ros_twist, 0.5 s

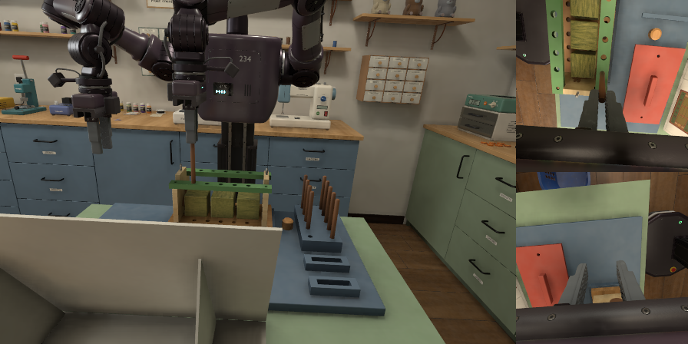R 459 -276 214, 0 0 -100, -100 0 0, 36. L 485 -61 252, 0 0 -100, 100 0 0, 9. Base. Camera 1146 89 409, -94 0 -33, -2 100 5

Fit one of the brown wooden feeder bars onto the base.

right_twist: {linear: {x: 0.001, y: 0.000, z: 0.000}, angular: {x: 0.00, y: 0.00, z: 0.00}}
right_gripper: {position: 0.036}
left_twist: {linear: {x: 0.001, y: 0.001, z: -0.139}, angular: {x: 0.00, y: 0.00, z: 0.00}}
left_gripper: {position: 0.000}
cmd_vel: {linear: {x: 0.000, y: 0.000}, angular: {z: 0.000}}
